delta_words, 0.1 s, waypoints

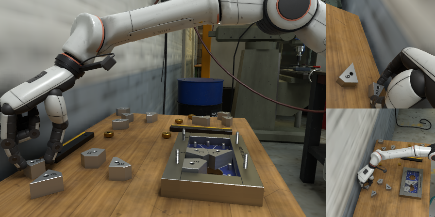R -264 206 486, -5 100 -1, -79 -5 -61, 16, tips 22 39 176, 22 90 178, 10 62 93, -14 58 83, -30 58 75. Base. Camera 243, 0 20 98, 100 -1 0

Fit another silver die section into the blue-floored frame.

R right 2 up 3 tipnear 1 tipright 3 close 15t501516496i502485496m500500498r499501498l500501498 B500500500
